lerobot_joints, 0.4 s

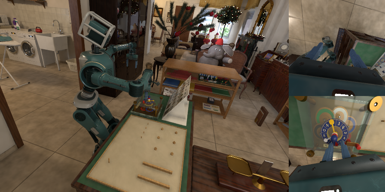R joints 89 32 -90 107 -91 89 77, 423 -91 126, 1 1 -100, -3 -100 -1, 24. L joints 142 88 -119 128 -74 107 110, 299 360 240, 0 0 -100, 92 -38 0, 86. Torso joints 364. Base. Camera 281 -1164 714, 10 88 -47, 99 -7 9
{"right_j1.pos": 88.9, "right_j2.pos": 32.2, "right_j3.pos": -89.7, "right_j4.pos": 106.9, "right_j5.pos": -91.3, "right_j6.pos": 89.4, "right_j7.pos": 76.7, "right_grip.pos": 22, "left_j1.pos": 142.2, "left_j2.pos": 88.1, "left_j3.pos": -119.0, "left_j4.pos": 128.2, "left_j5.pos": -73.7, "left_j6.pos": 107.0, "left_j7.pos": 109.8, "left_grip.pos": 78, "t1.pos": 364.2, "forward.pos": 0.0, "left.pos": 0.0, "turn_left.pos": 0.0}

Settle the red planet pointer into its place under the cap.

{"right_j1.pos": 88.7, "right_j2.pos": 32.2, "right_j3.pos": -89.8, "right_j4.pos": 106.9, "right_j5.pos": -91.5, "right_j6.pos": 89.2, "right_j7.pos": 76.7, "right_grip.pos": 0, "left_j1.pos": 142.2, "left_j2.pos": 88.1, "left_j3.pos": -119.0, "left_j4.pos": 128.2, "left_j5.pos": -73.7, "left_j6.pos": 106.9, "left_j7.pos": 109.8, "left_grip.pos": 78, "t1.pos": 364.2, "forward.pos": 0.0, "left.pos": 0.0, "turn_left.pos": 0.0}
